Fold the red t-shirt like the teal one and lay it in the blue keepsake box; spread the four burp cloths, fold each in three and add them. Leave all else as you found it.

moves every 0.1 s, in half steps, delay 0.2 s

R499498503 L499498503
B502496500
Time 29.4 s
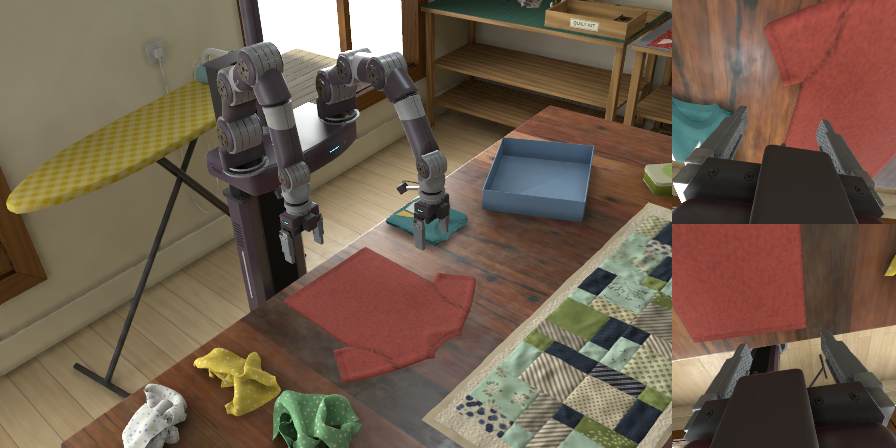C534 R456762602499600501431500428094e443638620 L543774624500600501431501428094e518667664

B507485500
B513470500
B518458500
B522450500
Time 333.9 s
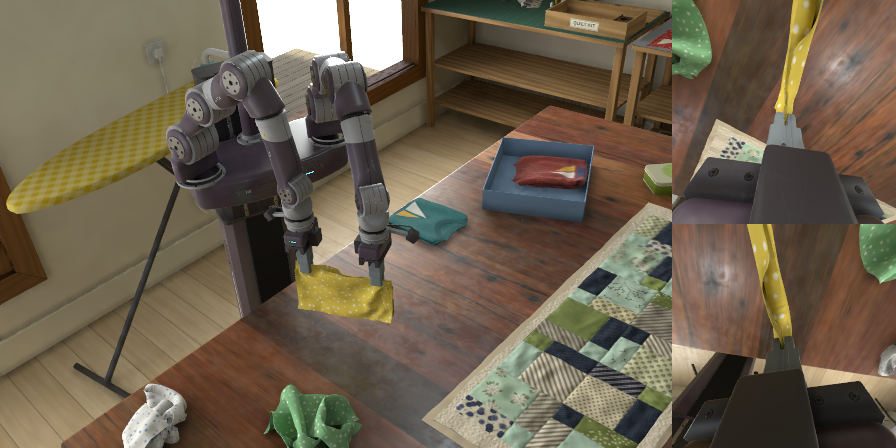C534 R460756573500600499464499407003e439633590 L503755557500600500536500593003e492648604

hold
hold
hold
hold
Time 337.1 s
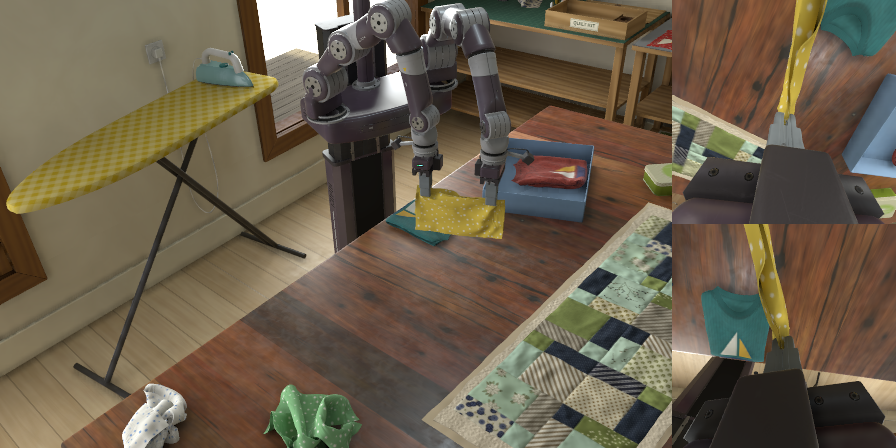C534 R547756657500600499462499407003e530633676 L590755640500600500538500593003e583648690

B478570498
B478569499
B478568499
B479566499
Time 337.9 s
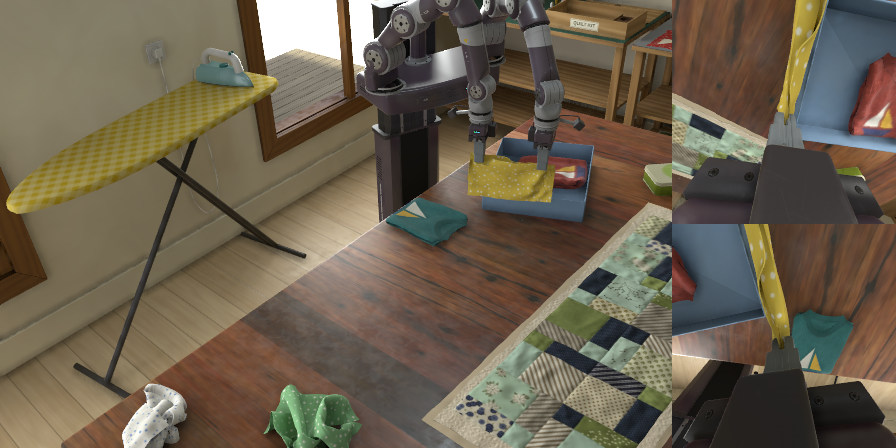C534 R591756698500600499462499408003e573633717 L634755681500600500538500592003e626648729

B485548499
B486544499
B487540499
B489535499
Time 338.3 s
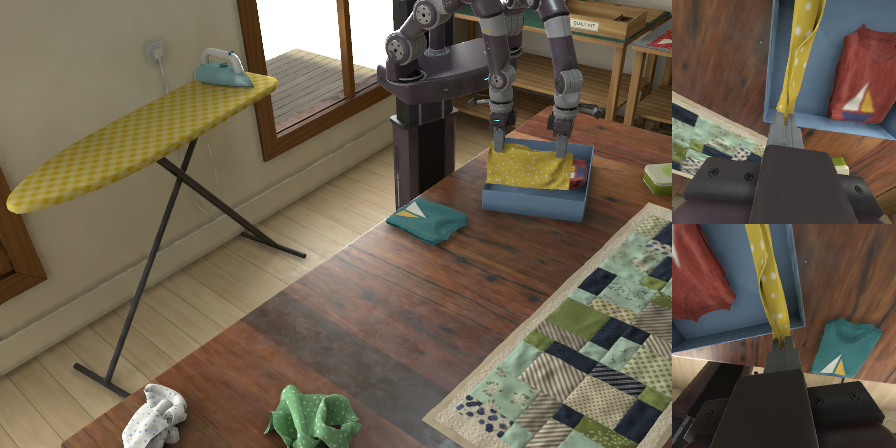C534 R607756713500600499461499408003e589633731 L650755695500600500539500592003e642648744

B490530499
B492526500
B493521500
B495515500
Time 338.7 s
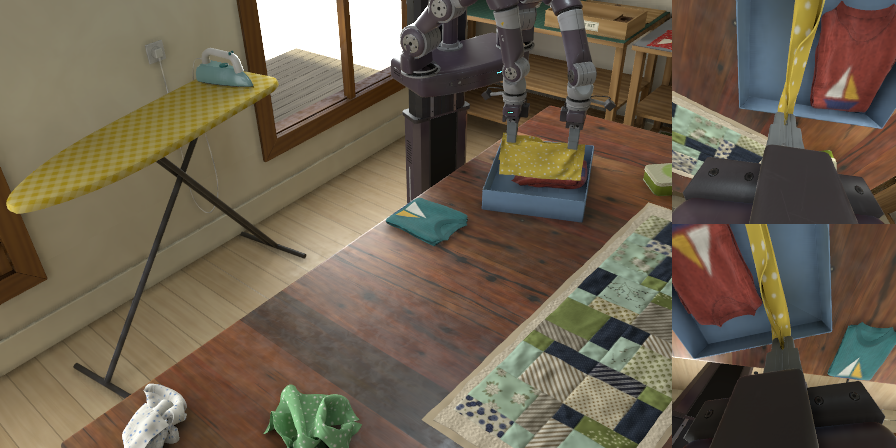C534 R618756723500600499461499408003e599633741 L661755706500600500539500592003e652648753

B497510500
B499505500
hold
hold
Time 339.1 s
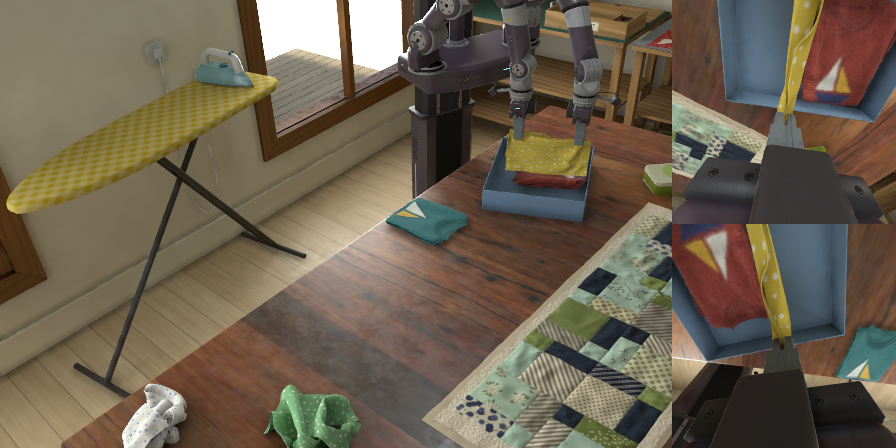C534 R622756727500600499461499408003e602633744 L666755710500600500539500592003e655648756

hold
hold
hold
hold
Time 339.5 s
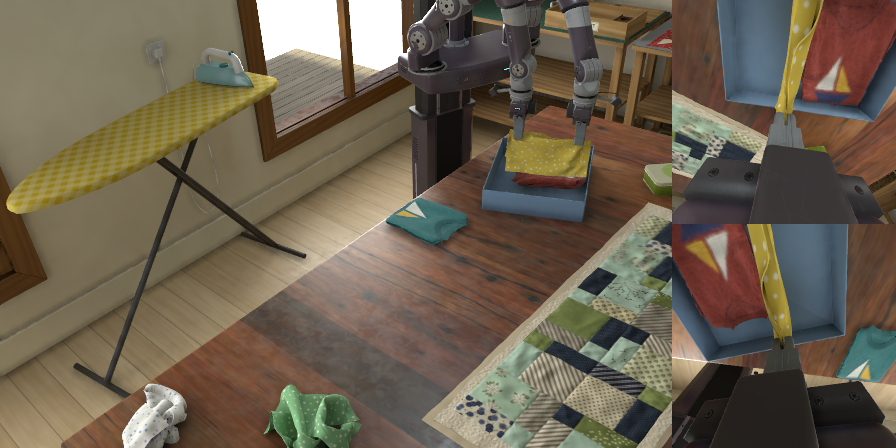C534 R622756727500600499461499408003e602633744 L665755709500600500539500592003e655648756

hold
hold
hold
hold
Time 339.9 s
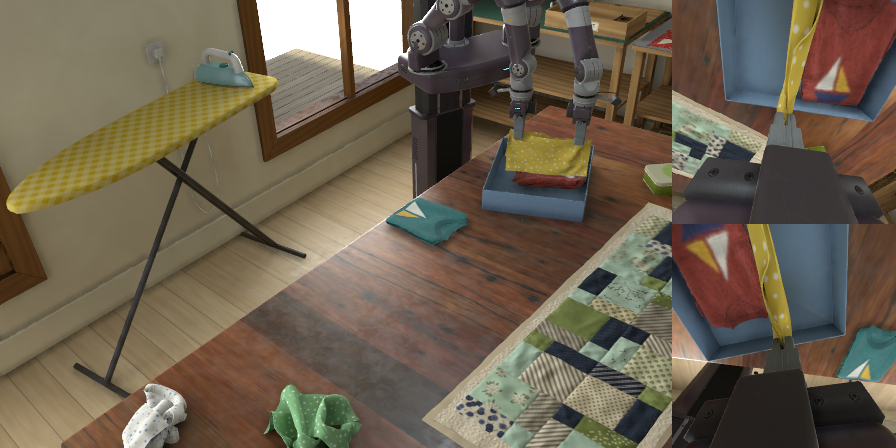C534 R622756727500600499461499408003e602633744 L665755710500600500539500592003e655648756

R500508530 L501506532
R502516558500498500500 L503514560500498500500
R503522565 L504520568
R500524555502496499500 L503522556500498500500
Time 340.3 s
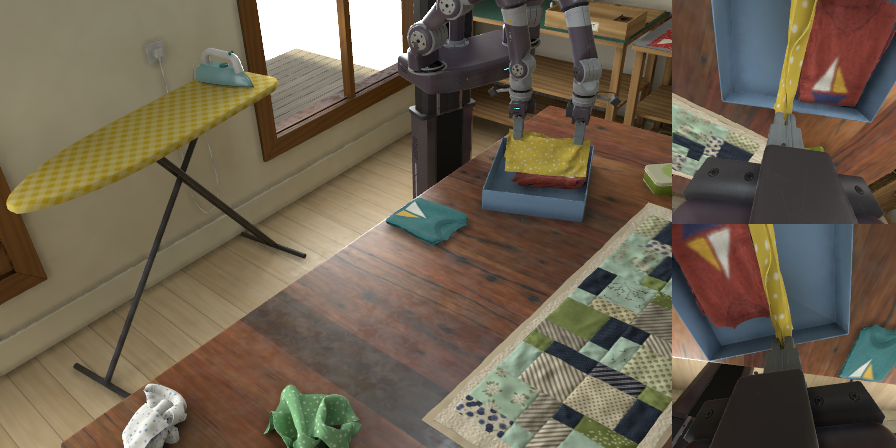C534 R622758732500600499462499408003e605634746 L666757715500600500538500592003e656646759

R499528538 L502528539502498499500
R498530521 L499530522502498499500
R496534506 L496536506
R496538495 L496538495
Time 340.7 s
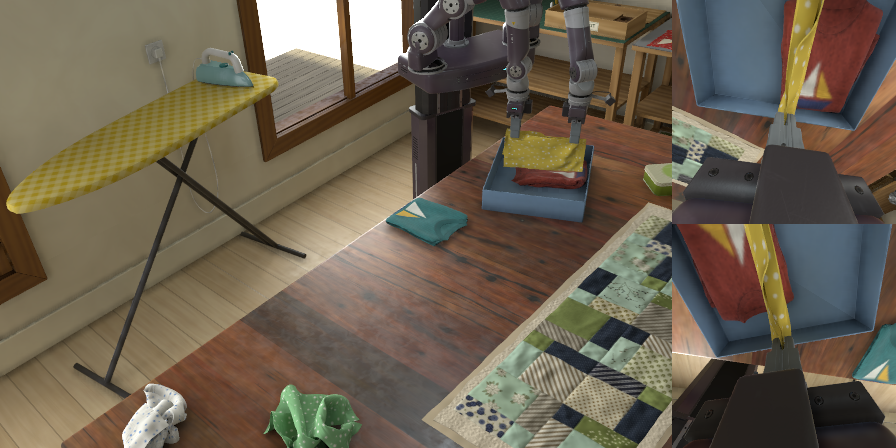C534 R623764741500600500463500407003e610638749 L666763724500600500537500593003e657647759

R492540488 L492540488
R491538484 L490538483
R491534480 L489534481
R490532478 L489530481
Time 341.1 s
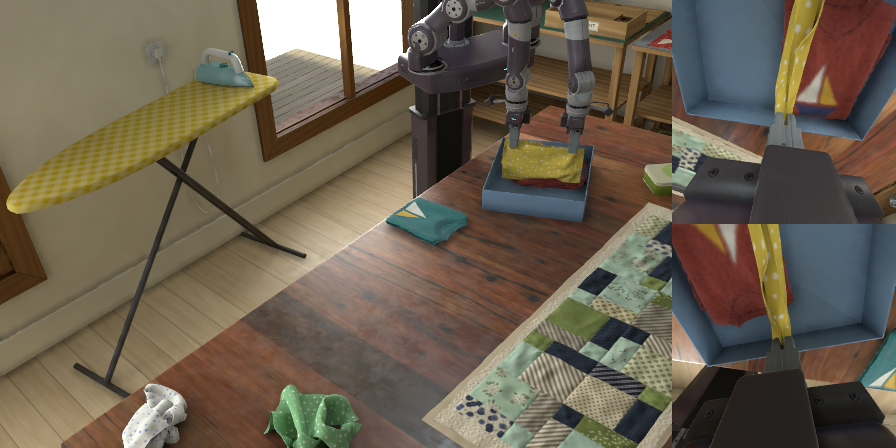C534 R622772738500600500463500407003e613645744 L665771721500600501536499593003e657654755

R490528478 L490526478
R488526477 L489526476
R489522474 L489524474
R489522474 L487522475
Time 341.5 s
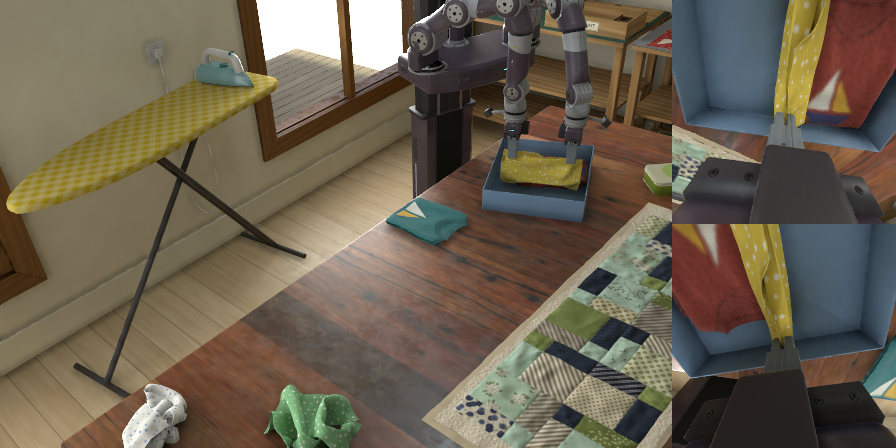C534 R620779734500600500463500407003e613652739 L663778717500600501537499593003e656661752

R489522474 L487522475
R489522474 L489522474
R488522473 L489522474
R488522473 L489522474
